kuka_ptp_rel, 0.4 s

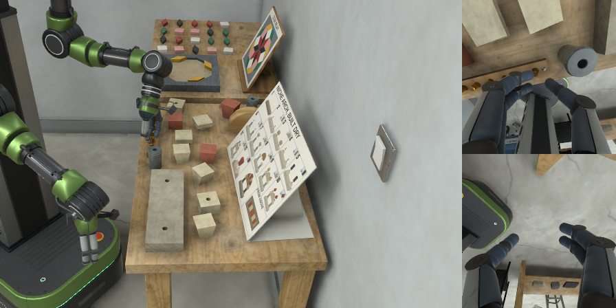R joints -4 23 48 18 -104 37, 517 -174 735, 0 -10 -99, 84 -54 6, 65, tips 0 -42 145, 12 40 146, -12 40 146. L joints 13 -13 109 39 -91 99, 391 222 834, 0 0 -100, 33 -94 0, 18, tips 0 18 146, 12 -17 146, -12 -17 146. Torso joints 693. Base. Camera 1279 -694 1772, -42 66 -62, 82 57 7

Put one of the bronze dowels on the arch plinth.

R: GRIP(65.0)
L: PTP_REL {A1 0.74, A2 -0.27, A3 -3.85, A4 0.25, A5 3.04, A6 -3.46}
L: GRIP(12.4)
L: SET_thumb({thumb_x 0.0, thumb_y -3.3, thumb_z -1.1})
L: SET_index({index_x 0.0, index_y 1.6, index_z 0.1})
L: SET_middle({middle_x 0.0, middle_y 1.6, middle_z 0.1})
